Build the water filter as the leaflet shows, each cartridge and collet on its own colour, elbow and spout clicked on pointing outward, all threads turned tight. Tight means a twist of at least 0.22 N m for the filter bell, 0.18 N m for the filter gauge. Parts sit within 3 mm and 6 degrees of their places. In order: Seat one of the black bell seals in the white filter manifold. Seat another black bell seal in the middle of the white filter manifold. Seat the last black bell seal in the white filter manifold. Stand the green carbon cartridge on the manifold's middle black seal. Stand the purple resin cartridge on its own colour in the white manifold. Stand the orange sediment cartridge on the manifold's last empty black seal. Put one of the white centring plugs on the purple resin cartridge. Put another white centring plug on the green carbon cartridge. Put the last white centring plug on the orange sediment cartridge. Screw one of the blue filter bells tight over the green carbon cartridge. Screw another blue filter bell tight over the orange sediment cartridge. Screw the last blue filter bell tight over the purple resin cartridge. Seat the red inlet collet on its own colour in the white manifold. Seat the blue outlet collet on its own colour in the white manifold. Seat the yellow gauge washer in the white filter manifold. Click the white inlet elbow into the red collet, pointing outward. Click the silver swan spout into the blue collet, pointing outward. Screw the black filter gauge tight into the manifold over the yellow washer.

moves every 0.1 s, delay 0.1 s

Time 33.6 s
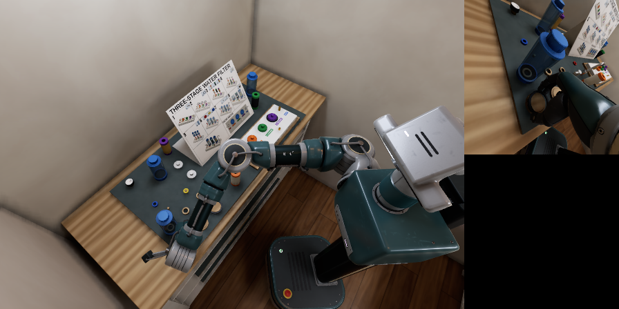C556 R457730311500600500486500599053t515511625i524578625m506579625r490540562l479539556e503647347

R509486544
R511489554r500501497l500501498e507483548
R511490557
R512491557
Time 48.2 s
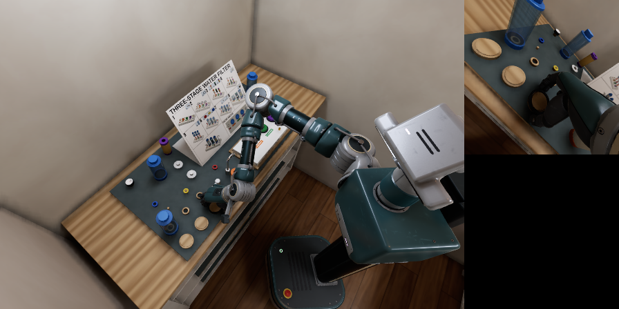C556 R483734344500600500407500537065t515507624i524587625m507587625r490541566l478539559e526648406

hold
R501499500
R501497500
Rm499500500
R501497499t500504500i500496500m499497500
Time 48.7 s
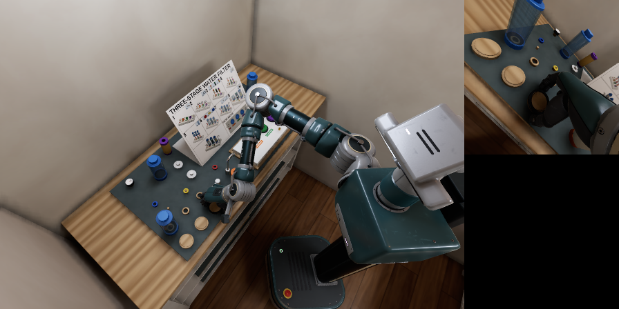C556 R483733344500600500407500537065t515507624i524587625m507587625r490541566l478539559e526648406

Rt500506500i500494500m500495500
hold
Rt500505500i500495500m500495500
Rt500500501i500499500m500495500
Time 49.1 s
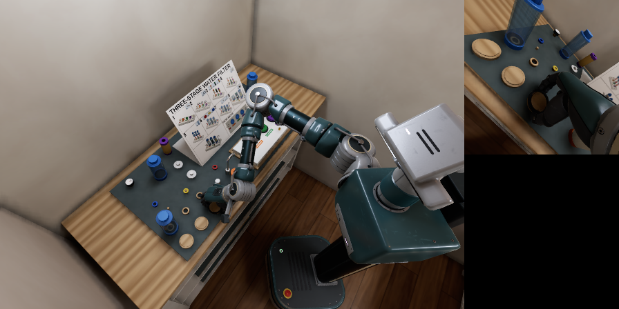C556 R483733344500600500407500537056t515511624i524582625m506583625r490541566l478539559e527648406

Rm500495500
Rt500504500i500499500m500499500
Rt501510499i500497500m500499500r500500498l501501498
Rr500500497
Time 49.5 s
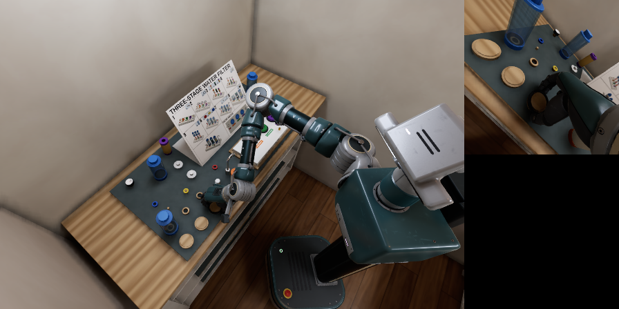C556 R483733344500600500407500538055t515511625i524581625m506581625r490541566l478539559e527648406

Rt500508499i500496500m500497499l501500497
Ri500495500m500496499r500500497l500500498
Rr499500497l500500498
R502495499l500500498e501495502
R502486499r500500497l500501498
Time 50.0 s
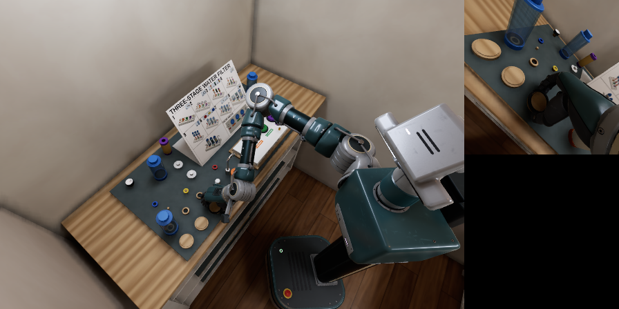C556 R483733344500600500407500538054t515513624i524581625m506581625r490541562l479539556e527648406

R501471499
R501456500i499496500r500501497l500501498e510478509
R502445502e514473511
R503442508e521473517
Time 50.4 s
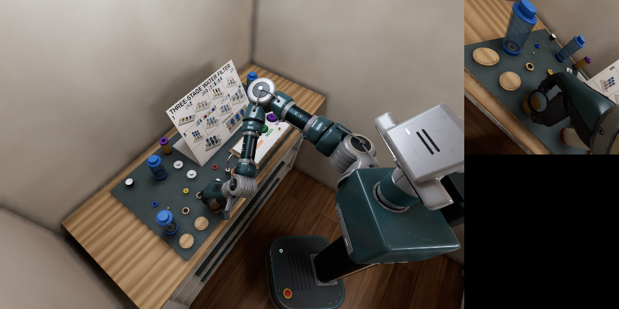C556 R483723344500600500407500538054t515512624i524581626m506581625r490541559l478540554e528643408

R504448519500500500500e531479524
R506459534
R508473547
R509487555
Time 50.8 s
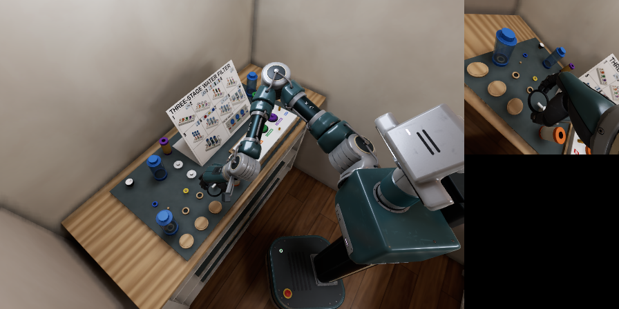C556 R484703351500600500407500537054t515512624i524581626m506581625r490541558l478541553e540634416

R511497557
R513501557
R516501556
R520502555
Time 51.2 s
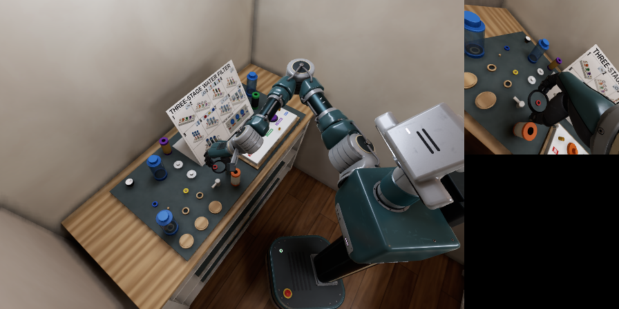C556 R488700374500600500407500538054t515512624i524581626m506581625r490541558l478541553e564641429

R524502553
R529502551e567529501
R533502548
R537502545
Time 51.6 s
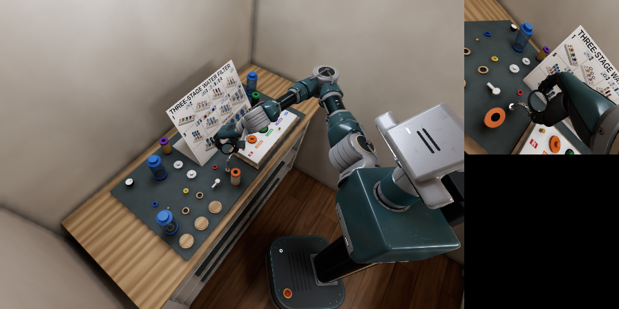C556 R497700396500600500407500538054t515512624i524581626m506581625r490541558l478541553e590651433

R540503543
R541505542e560524480
R539513539e554519478
R535525535e546516477
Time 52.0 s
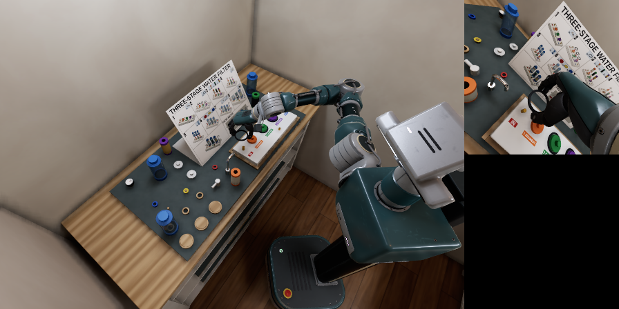C556 R512702414500600500407500538054t515512624i524581626m506581625r490541558l478541553e615662427

R527536527e534509481
R517543516e521507487
R508540508e509505494
R502529502e503504498
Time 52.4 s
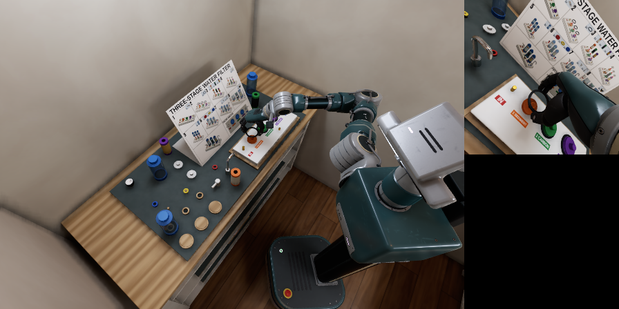C556 R524717426500600500407500538054t515512624i524581626m506581625r490541558l478541553e630667419

R500516499e501504499
R500507498e500501500
hold
hold
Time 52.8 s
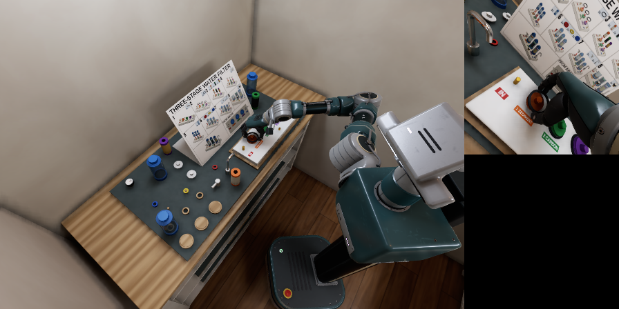C556 R524723426500600500407500538054t515512624i524581626m506581625r490541558l478541553e630668419

hold
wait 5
R499500499
hold
hold
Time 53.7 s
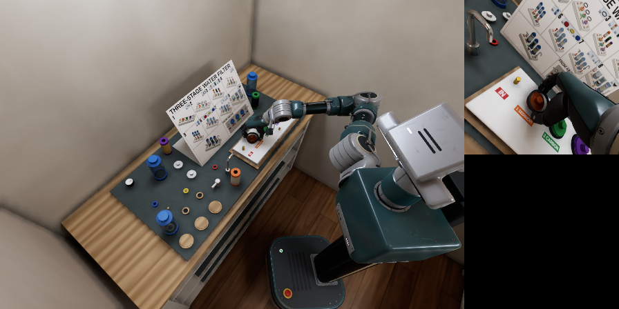C556 R524723426500600500407500538054t515512624i524581626m506581625r490541558l478541553e630668419

R499499499
hold
hold
R500501498498500502500
R500502497497500503500
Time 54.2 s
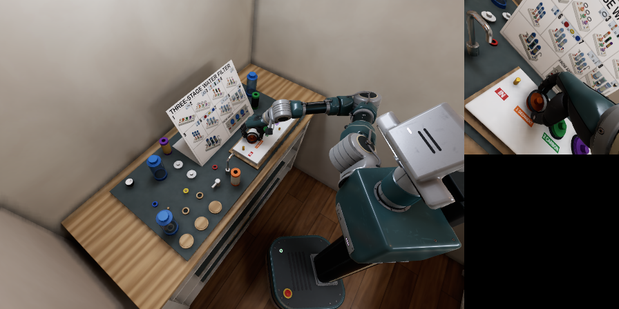C556 R524723426500600500407500538054t515512624i524581626m506581625r490541558l478541553e629668420

R500503498
R500503498
hold
hold
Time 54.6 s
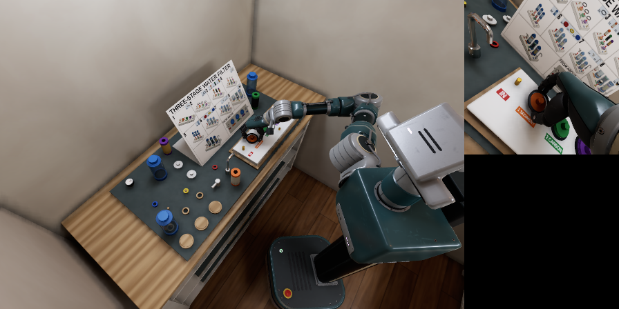C556 R524724425497600497407499538054t515512624i524581626m506581625r490541558l478541553e630668419

hold
hold
Rt502507500r500501499l500501499
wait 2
Rt500504500i500498500m500498500
Rt499500500i500499500m500499500r500499501l500499501
Rt500499500i500501500m500501500
Rt500498500i500502500m500502500
Ri500502500m500502500
hold
R500496499501500499500t500499500r500500501l501500501
R500489499502500498500r500498503
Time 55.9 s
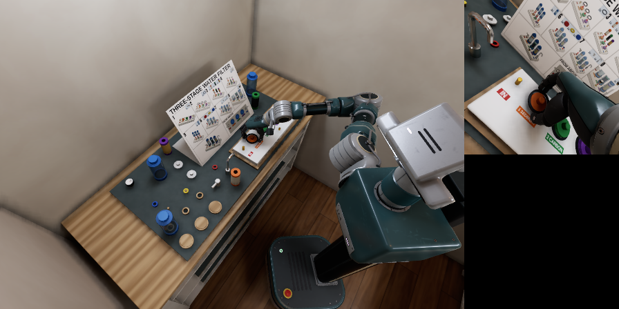C556 R524724425498600497407499538058t515510625i524583626m506584625r490541558l478541553e630668419

R500487498503500498500r500498503l500500502
Rr500500505
Rt500505500i500495500m500495500r500501506l501498506
hold
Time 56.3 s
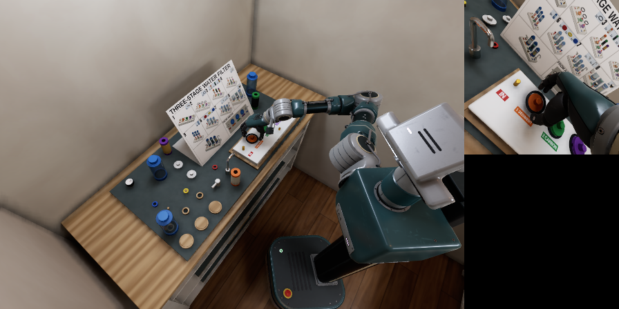C556 R524721425500600500407500538059t515510625i524583626m506584625r490540562l478541555e630667419

Rm500495500l501499504
Rt500504500i500495500m500495500
R500499499t500504500m500496500
Rt500504500
